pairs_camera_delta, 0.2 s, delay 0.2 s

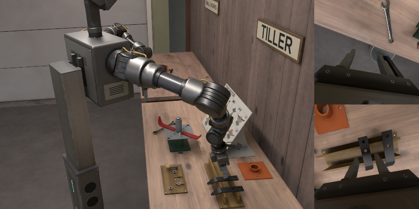R 307 311 1421, 25 87 42, 8 41 -91, 46. L -80 -53 2001, 4 91 42, 22 40 -89, 64. Base. Camera 1808, -4 -91 -42

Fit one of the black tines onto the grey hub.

R: position x=+1 y=+15 z=+8 | L: position x=+0 y=+0 z=+0 | base forward=+0 left=+0 turn_left=+0.0
